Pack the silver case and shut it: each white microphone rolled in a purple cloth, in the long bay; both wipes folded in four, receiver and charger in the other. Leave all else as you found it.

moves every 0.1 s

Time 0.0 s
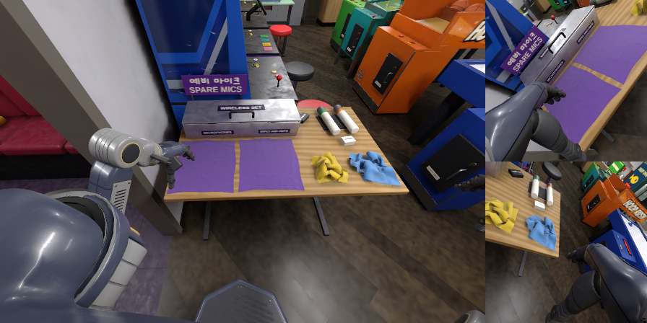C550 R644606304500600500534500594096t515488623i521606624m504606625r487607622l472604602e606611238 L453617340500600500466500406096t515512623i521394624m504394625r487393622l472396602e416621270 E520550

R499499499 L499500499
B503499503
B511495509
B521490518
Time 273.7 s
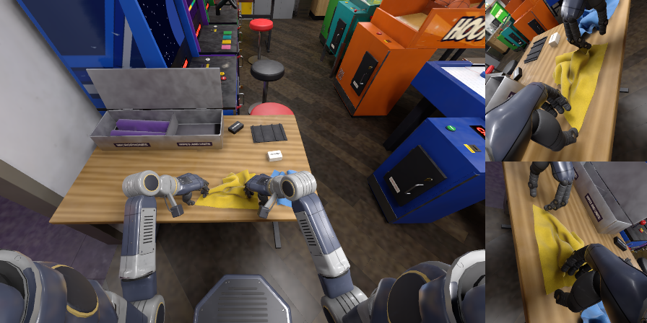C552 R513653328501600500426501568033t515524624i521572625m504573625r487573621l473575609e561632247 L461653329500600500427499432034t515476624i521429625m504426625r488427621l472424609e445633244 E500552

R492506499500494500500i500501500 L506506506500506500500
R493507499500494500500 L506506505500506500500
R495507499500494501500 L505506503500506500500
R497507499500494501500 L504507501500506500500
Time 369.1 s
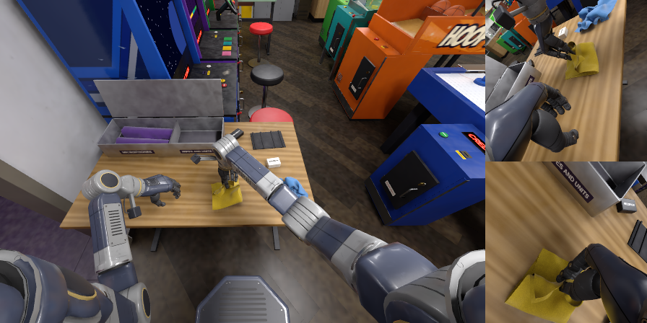C552 R484664350505590457488543589000t511539625i523548625m504553627r487547622l472549610e541613293 L434656329500600500424500435037t515479624i521427626m504427625r487427621l472425609e437632248 E500552

R501500500498511500500
R501500500497511501500
R501500500497511501500
R502500499498511500500
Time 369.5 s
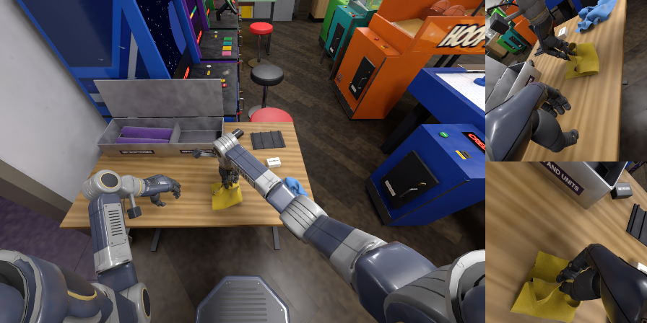C552 R484665350497588453503547588000t511539625i523548625m504553627r487547622l472549610e540612294 L434656329500600500424500435037t515479624i521427626m504427625r487427621l472425609e437632248 E500552

R502500499498511500500
R501500499497511500500
R501500499497511500500
R501500499497511500500
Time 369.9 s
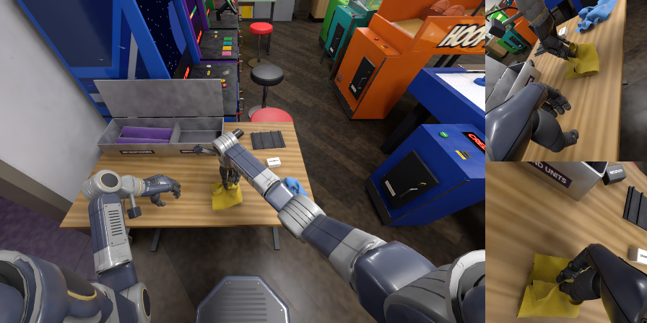C552 R484665350489586451518550584000t511539625i523547625m504553627r487547622l472549610e538612294 L434656329500600500424500435037t515479624i521427626m504427625r487427621l472425609e437632248 E500552

R501500499498511500500
R501500499498511501500
R502500499498510501500e500497504
R502500499498509500500
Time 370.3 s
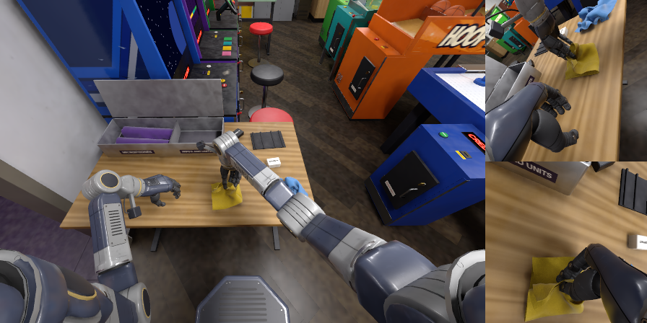C552 R484665350480585450530553579000t511539625i523547625m504553627r487547622l472549610e538611294 L434656329500600500424500435037t515479624i521427626m504427625r487427621l472425609e437632248 E500552

R502500500498507500500
R501500499499504500500
R501499499499502500500
hold
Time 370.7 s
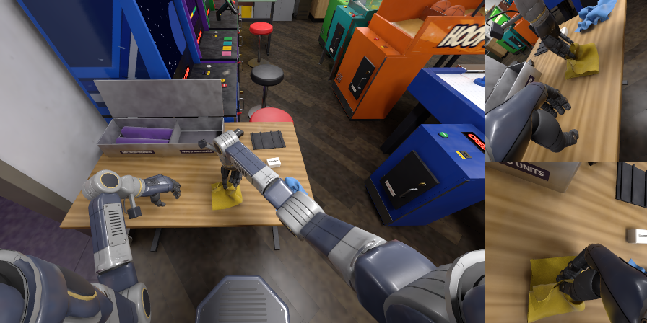C552 R484665350478584450535555576000t511539625i523547625m504553627r487547622l472549610e537610295 L434656329500600500424500435037t515479624i521427626m504427625r487427621l472425609e437632248 E500552

hold
hold
hold
hold
R501499499
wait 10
Rt506524491i497492497m500492496r500502500l500502500
Rt505508496i498503500m500503498r500507500l498510501
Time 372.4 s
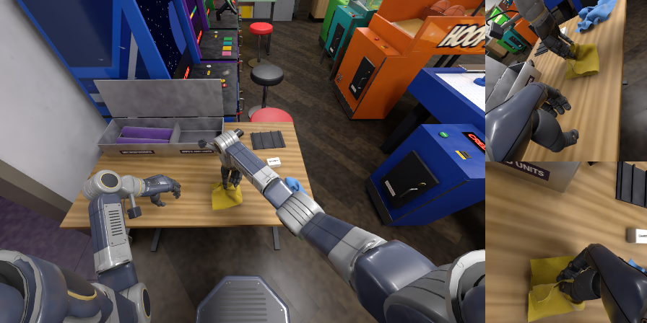C552 R484665350478584450535555576000t510539625i522548625m503553627r487548622l472550610e537610295 L434656329500600500424500435037t515479624i521427626m504427625r487427621l472425609e437632248 E500552

Rt505489499i499519501m500513499r499519502l499519501
Rt505482500i500523501m501517499r500519500l500519500
Rt504480500i499522498m500516499l502515499
Rt501490500i499511499m500508500r501508499l501508499
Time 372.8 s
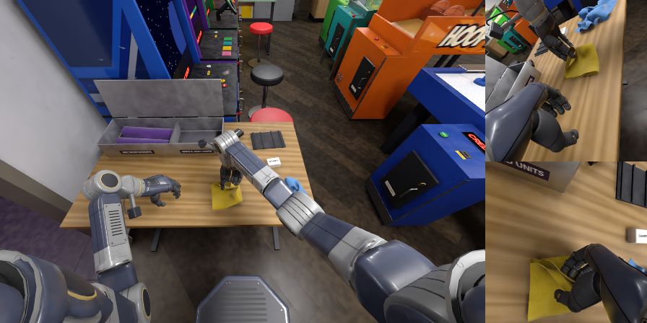C552 R484665350478584450535555576034t515522624i521571625m504571625r487568622l472571610e537610295 L434656329500600500424500435037t515479624i521427626m504427625r487427621l472425609e437632248 E500552

Rt500498500i500503500r500505499l501504499
hold
Ri500499500r500502500
Rl500501500
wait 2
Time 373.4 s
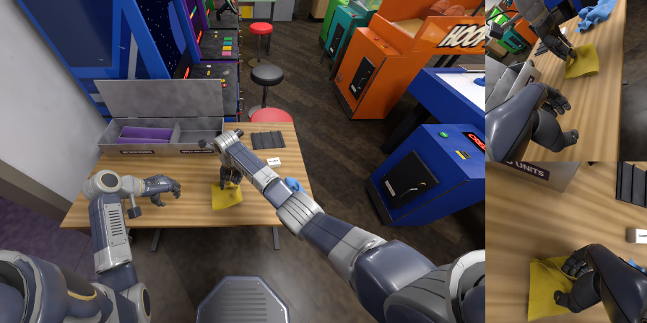C552 R484665350478584450535555576035t515522624i521572625m504572625r488573622l472574609e537610295 L434656329500600500424500435037t515479624i521427626m504427625r487427621l472425609e437632248 E500552

R502499500502498500500
R502499502504496500500
R503500503505495499500
R504501504506493498500
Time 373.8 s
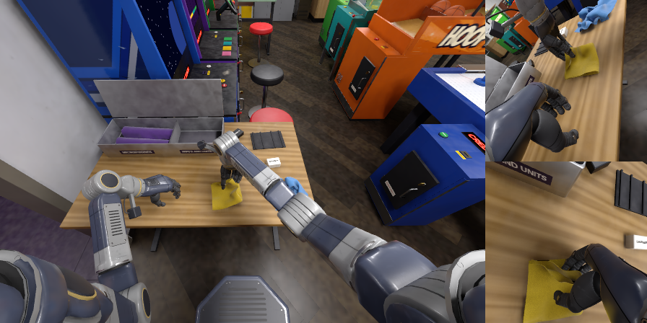C552 R485666352482587453531550581035t515522624i521572625m504572625r488573622l472574609e538611294 L434656329500600500424500435037t515479624i521427626m504427625r487427621l472425609e437632248 E500552

R504500505507492498500
R504500506507492498500
R503500506507492498500
R503501505507492498500
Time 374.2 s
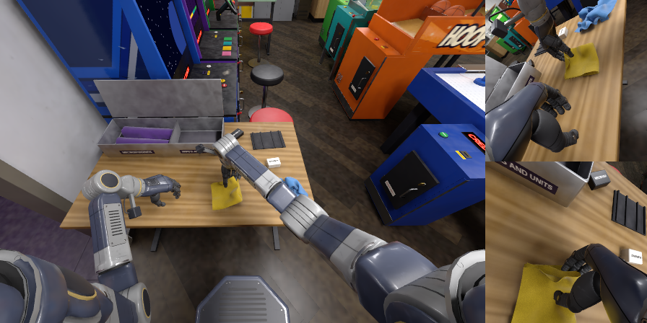C552 R486666355490592461521540589035t515522624i521572625m504572625r488573622l472574609e540612294 L434656329500600500424500435037t515479624i521427626m504427625r487427621l472425609e437632248 E500552

R503501505507492498500
R502500506507492499500
R501500507507492499500
R501501506507492499500
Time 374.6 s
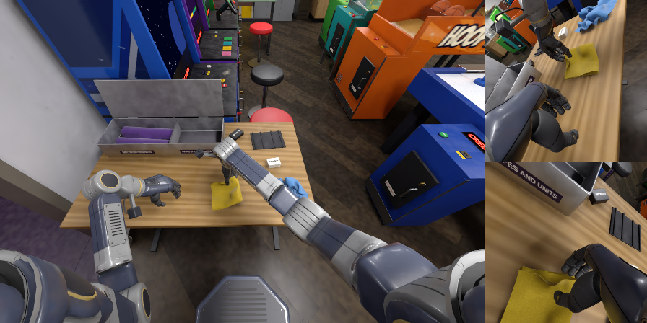C552 R487667359497595470511530595035t515522624i521572625m504572625r488573622l472574609e542613293 L434656329500600500424500435037t515479624i521427626m504427625r487427621l472425609e437632248 E500552

R501501506507492500500
R502501507507492501500
R502501507507492501500
R501501507508492500500
